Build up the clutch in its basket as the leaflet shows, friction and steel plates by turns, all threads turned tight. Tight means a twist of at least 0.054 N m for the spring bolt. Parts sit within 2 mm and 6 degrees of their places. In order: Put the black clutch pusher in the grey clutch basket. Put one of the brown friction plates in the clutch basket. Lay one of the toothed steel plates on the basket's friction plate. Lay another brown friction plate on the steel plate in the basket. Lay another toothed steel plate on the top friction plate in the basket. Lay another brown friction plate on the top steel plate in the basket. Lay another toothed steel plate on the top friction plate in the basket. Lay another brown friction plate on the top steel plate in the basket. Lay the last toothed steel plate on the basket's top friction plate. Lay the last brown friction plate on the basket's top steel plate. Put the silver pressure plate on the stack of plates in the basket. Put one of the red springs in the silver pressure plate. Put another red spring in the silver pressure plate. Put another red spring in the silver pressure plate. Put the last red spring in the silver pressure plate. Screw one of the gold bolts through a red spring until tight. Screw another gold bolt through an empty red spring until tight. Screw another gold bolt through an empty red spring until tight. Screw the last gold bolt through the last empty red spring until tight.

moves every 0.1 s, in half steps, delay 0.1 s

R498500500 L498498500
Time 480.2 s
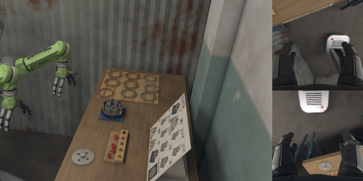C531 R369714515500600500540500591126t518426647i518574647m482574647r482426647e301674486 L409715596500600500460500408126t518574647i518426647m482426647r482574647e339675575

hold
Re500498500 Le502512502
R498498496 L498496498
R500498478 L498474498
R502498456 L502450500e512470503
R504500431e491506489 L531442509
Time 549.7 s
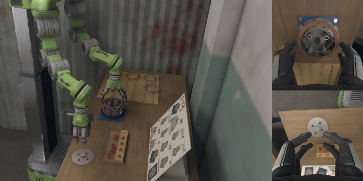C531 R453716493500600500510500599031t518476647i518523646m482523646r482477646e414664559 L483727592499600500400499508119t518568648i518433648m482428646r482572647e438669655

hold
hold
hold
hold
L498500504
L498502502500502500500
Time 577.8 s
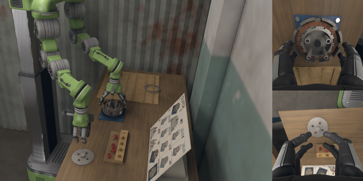C531 R453716492500600500510500599031t518476647i518523646m482523646r482477646e414663559 L482732592498600500400498508126t518574646i518427646m482431647r482570647e438667655

L521448528500508500500t500495500i500505500
L541462553500518500500t500499501i500503501m500503501r500497501
L560482573500526500500t500495502i500509502m500510502r500491502
L572504586500530500500t500500501i500501500m500501500r500499500
L578512592500532500500t500496501i500507501m500506501r500494501
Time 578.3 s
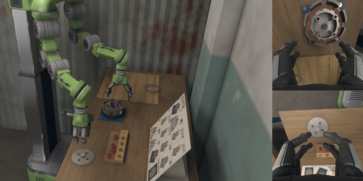C531 R453716492500600500510500599031t518476647i518523646m482523646r482477646e414663559 L493723603499600499403499523113t519566648i518436648m482439648r482562648e440664660

L578514592502532500500t500501499i500497499m500494499r500505499
L578512590502532498500i500497499m500495499
L576512590500532498500
L576514592500532498500r500502499
L576512592500532498500
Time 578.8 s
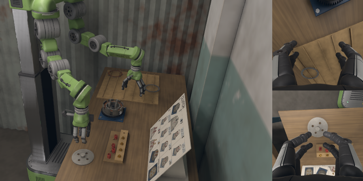C531 R453716492500600500510500599031t518476647i518523646m482523646r482477646e414663559 L514727627498600499414499551115t519566647i518435647m482434647r482565647e449668669

L578512592502532498500
L578512592502532498500
L578514590500532498500
L576514590500532498500
L572510586500530496500
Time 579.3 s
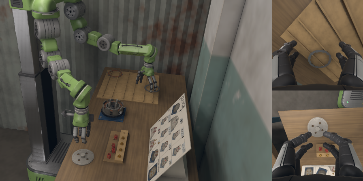C531 R453716492500600500510500599031t518476647i518523646m482523646r482477646e414663559 L535731652498600500433499574116t519566647i518434647m482434647r482566647e461668676

L565510579500528496500
L551512562500524498500
L536512545500516498500
L520512524500508496500
L507512507
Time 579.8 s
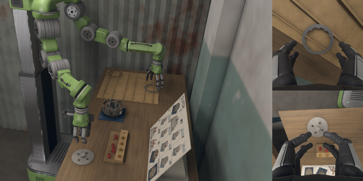C531 R453716493500600500510500599031t518476647i518523646m482523646r482477646e414663559 L549735668499600499449500586116t519566647i518434647m482434647r482566647e474665683

L498510502
hold
L496502500500500500500
hold
L498498502
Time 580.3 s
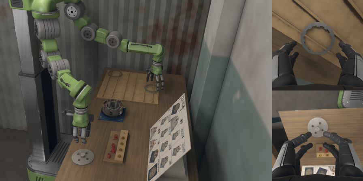C531 R453716492500600500510500599031t518476647i518523646m482523646r482477646e414663559 L550737668500600500450500587116t519566647i518434647m482434647r482566647e474665683

hold
L498500502
L498514502
L498526502
L496528504
L496522502
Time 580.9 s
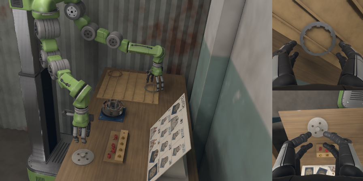C531 R453716492500600500510500599031t518476647i518523646m482523646r482477646e414663559 L550740668499600500450500587116t519566647i518434647m482434647r482566647e475666683

L498512502
L498504502
hold
hold
hold
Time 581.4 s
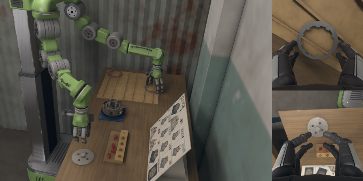C531 R453716492500600500510500599031t518476647i518523646m482523646r482477646e414663559 L550743669500600500450500587116t519566647i518434647m482434647r482566647e475667683

L498500502t500493502i500506502
hold
Li500506501
Lt500495501i500506501
Li500506501
Li500507501
hold
Lt500497500i500507501
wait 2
L492476497
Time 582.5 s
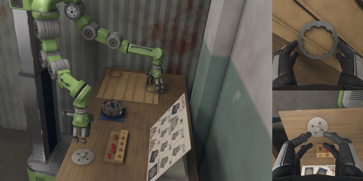C531 R453716492500600500510500599031t518476647i518523646m482523646r482477646e414663559 L550743668500600499450500587106t519561648i518439648m482434647r482566647e475666683

L483454485502498500500e481504494
L462448459500496500500t500496501e468512483
Re504508498 L440456435500496500500
L429462420500496500500
L424466414500494502500
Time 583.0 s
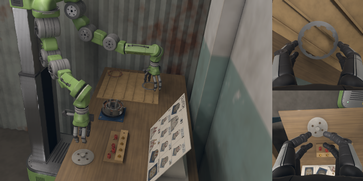C531 R453716493500600500510500599031t518476647i518523646m482523646r482477646e414663559 L543734660500600500448501585105t519561648i518440648m482434647r482566647e468669680

L424466410500494502500
L424466410500494502500
L424468412
L424468412498496502500
L424468412498494502500
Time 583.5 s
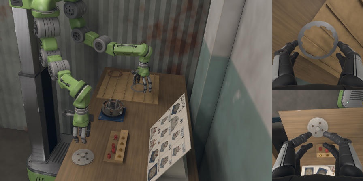C531 R453716492500600500510500599031t518476647i518523646m482523646r482477646e414664558 L524725636501600500444500583105t519561648i518440648m482434647r482566647e455670672

L422470412498494502500
L422476408498494502500e473490462
L422484410500494502500
L422490408500494502500
L422496410498496500500
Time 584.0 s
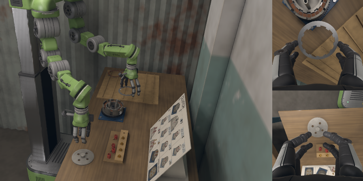C531 R453716492500600500510500599031t518476647i518523646m482523646r482477646e414664559 L504719612500600500439500579105t519561648i518440648m482434647r482566647e446667663

L427504418498496500500
L436510427498496502500
L456524450498496502500
L476536476
L492532495
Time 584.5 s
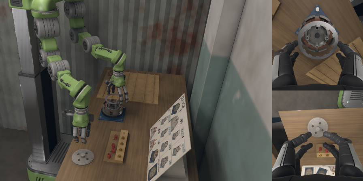C531 R453716492500600500510500599031t518476647i518523646m482523646r482477646e414664559 L487722591500600500436500577105t519561648i518440648m482434647r482566647e441665653

L498518502
L498508502
L498504502
hold
hold
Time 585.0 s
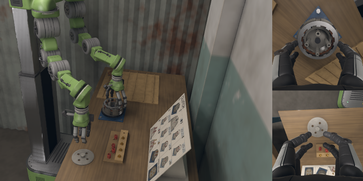C531 R453716493500600500510500599031t518476647i518523646m482523646r482477646e414664559 L486727590499600500436500577105t519561648i518440648m482434647r482566647e440667653

hold
hold
L498500504498500502500
L498502504496500504500
L498504502
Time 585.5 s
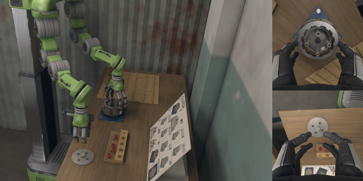C531 R453716492500600500510500599031t518476647i518523646m482523646r482477646e414664559 L486727590499600499436500577105t519561648i518440648m482434647r482566647e440667653

L498506502
L498510502
L498514502
L498512502
L498506502
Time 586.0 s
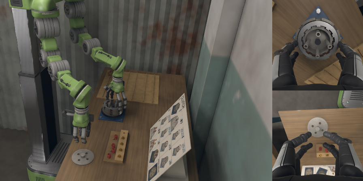C531 R453716492500600500510500599031t518476647i518523646m482523646r482477646e414664559 L486730590497600498436500577105t519561648i518440648m482434647r482566647e441668653

L500502504
hold
hold
Lt500500501i500499501
Lt500498502i500500501
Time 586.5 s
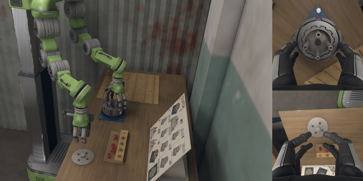C531 R453716492500600500510500599031t518476647i518523646m482523646r482477646e414664559 L486731590497600498436500577105t519561648i518440648m482434647r482566647e441668653

Lt500496502
L498500502t500498501i500499500
Lt499501500i500498500
Lt499503500i500497500
Lt499505499i500497500
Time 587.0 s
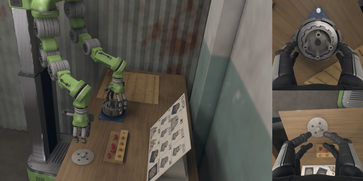C531 R453716492500600500510500599031t518476647i518523646m482523646r482477646e414664559 L486731590497600498436500577108t519562650i518437649m482434647r482566647e441668653

Lt500508498i500496499
Lt500511496i500496499
Lt500510496
Lt500501499
Lt500496501
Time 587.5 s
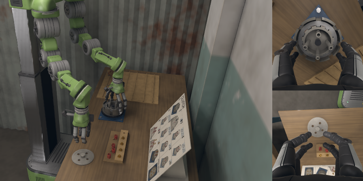C531 R453716492500600500510500599031t518476647i518523646m482523646r482477646e414664559 L486731590497600498436500577125t518573646i518432648m482434647r482566647e441669653

L498496502i500499499
L498482502
L498466502t500499500
L498450502
L498440502
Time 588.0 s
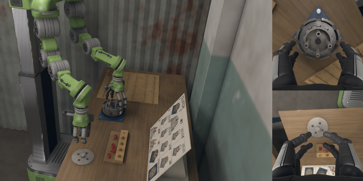C531 R453716492500600500510500599031t518476647i518523646m482523646r482477646e414664559 L486728590497600498436500577122t518569647i518431647m482434647r482566647e441667653

L498444502e504480496
L498458502
L498476502
hold
hold
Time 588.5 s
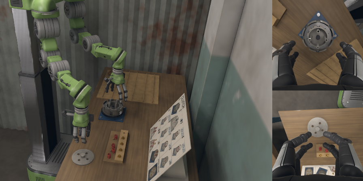C531 R453716492500600500510500599031t518476647i518523646m482523646r482477646e414665559 L486716590498600498436500577122t518569647i518431647m482434647r482566647e441662653

hold
B499498501
B496490502
B492480505
B488470508
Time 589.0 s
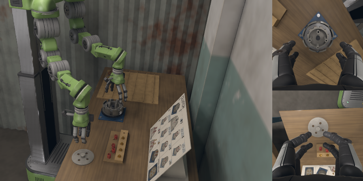C531 R453716491500600499510501600031t518476647i518523646m482523646r482477646e414665557 L485716589497600498436500577122t518569647i518431647m482434647r482566647e440662651

B485462510
B483455511
B481450512
B480448513
B480449513
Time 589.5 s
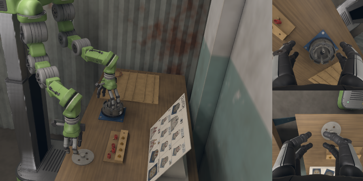C531 R446716472500600500506500600031t518476647i518523646m482523646r482477646e405665539 L474716571498600498433500574122t518569647i518431647m482434647r482566647e428662634

B482452512
B483457510
B486464509
B489472507
B493482505
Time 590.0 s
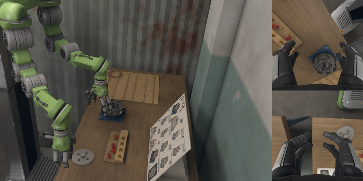C531 R441716454500600500502500600031t518476647i518523646m482523646r482477646e397665518 L465716554498600498430500571122t518569647i518431647m482434647r482566647e416662614

hold
hold
hold
L501498530t500502500i500498500m500495500r500506500 B500499500
L500498552
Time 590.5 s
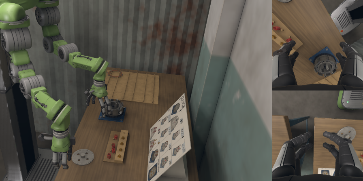C531 R441716453500600500501500600031t518476647i518523646m482523646r482477646e395665515 L465716553497600498429500571122t518569647i518431647m482434647r482566647e414662611

L503500578t500502500m500496500r500504500
L507498600502502500500
L510498618
L513500625500502500500
L513500627502502500500
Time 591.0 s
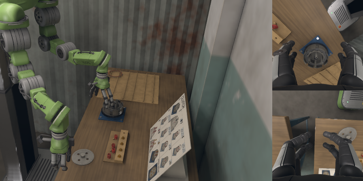C531 R440716451500600500501500600031t518476647i518523646m482523646r482477646e395664514 L466716577498600498430500571126t518572647i518429647m482429647r482572647e408667624

Re502498498 L513500623502502500500e480518552
L512502621502502500500e480518548
L510506622e480514544
Re502498500 L511508624504502500500e485514539
L511512624
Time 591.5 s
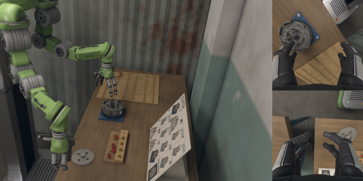C531 R440716451500600500501500600031t518476647i518523646m482523646r482477646e395664514 L470717609499600498431501573126t518572647i518429647m482429647r482572647e402671639

L513518623502502500500
L513520623
L511520624502502500500
L510518622502502500500
L510520622502502500500
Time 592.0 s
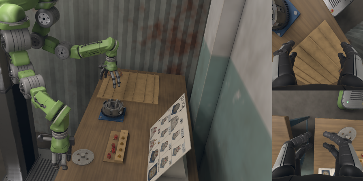C531 R440716452500600500501500600031t518476647i518523646m482523646r482477646e395664514 L473721641499600498433501574126t518572647i518429647m482429647r482572647e399675648

L512520621
L513520623502502500500
L513520623
L512520621504502498500
L510518622
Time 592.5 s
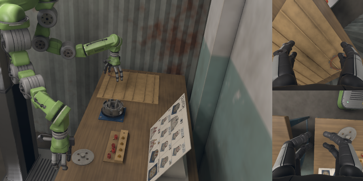C531 R440716452500600500501500600031t518476647i518523646m482523646r482477646e395664514 L476727673498600498434501575126t518572647i518429647m482429647r482572647e403678656

L511518624502502498500
L510518622502502498500
L510518616
L509516606504502498500
L507516586
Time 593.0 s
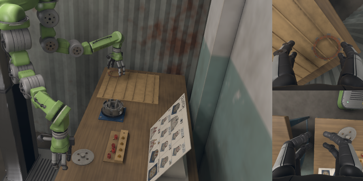C531 R440716452500600500501500600031t518476647i518523646m482523646r482477646e395664514 L479732704499600498435501576126t518572647i518429647m482429647r482572647e411679668

L505516562
L503514534
L501514514
L498510504
L498504500
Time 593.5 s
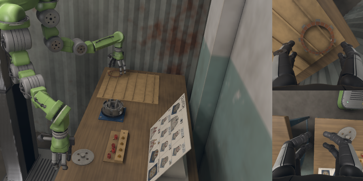C531 R440716452500600500501500600031t518476647i518523646m482523646r482477646e395664514 L481736715500600499435500576126t518572647i518429647m482429647r482572647e415679675

hold
hold
hold
L500514500
L500528498
L498530498
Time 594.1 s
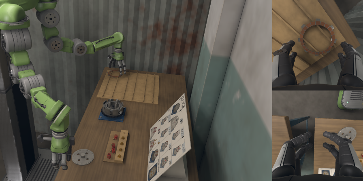C531 R440716452500600500501500600031t518476647i518523646m482523646r482477646e395664514 L481738715500600500435500576126t518572647i518429647m482429647r482572647e415680674

L498522498
L498514500
L498508500
hold
hold
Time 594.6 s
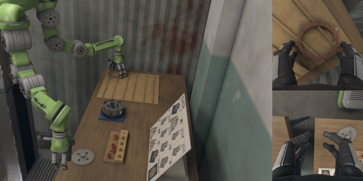C531 R440716452500600500501500600031t518476647i518523646m482523646r482477646e395664514 L481743715500600500435500576126t518572647i518429647m482429647r482572647e415682674

hold
Li500502500
Lt500494502i500507502
Li500507502
Lt500494502i500507502
Lt500494502i500508502
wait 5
L497478492
L498456478
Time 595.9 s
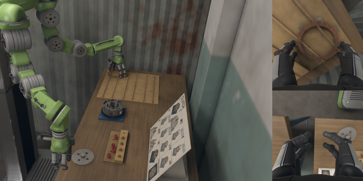C531 R440716452500600500501500600031t518476647i518523646m482523646r482477646e395664514 L481743715500600500435500576120t518568648i518433648m482429647r482572647e415682674

L501456446
L503468413
L503476393
L502480385
L504482383
